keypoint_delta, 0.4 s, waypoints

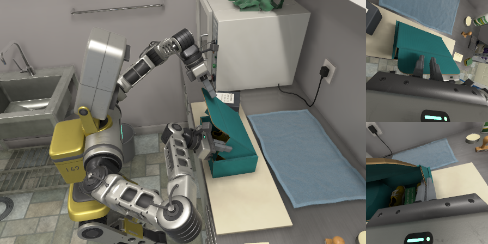R 117 669 615, 87 48 13, 13 4 -99, 2. L 74 544 765, 45 85 -26, 10 -34 -94, 16. Base. Camera 1746, -4 66 75, 100 6 0

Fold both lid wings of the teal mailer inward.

R503502500498507492496507501 L500501500499500501499500501 B500500500
